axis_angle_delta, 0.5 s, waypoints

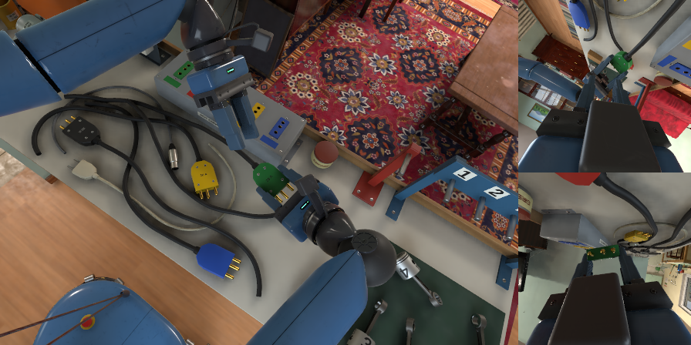R 622 -134 975, 29 77 -56, -94 13 -31, 49. L 619 -50 1060, -26 -71 -66, 94 -3 -34, 34. Camera 392 -179 1485, 40 15 -90, 58 -80 13

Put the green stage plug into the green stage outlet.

right position: -1.0 0.5 2.5; rotation: -0.18 -0.96 0.22 20.9; gripper: 3.6
left position: 0.0 0.0 -0.1; rotation: 0.07 -0.84 0.54 0.2
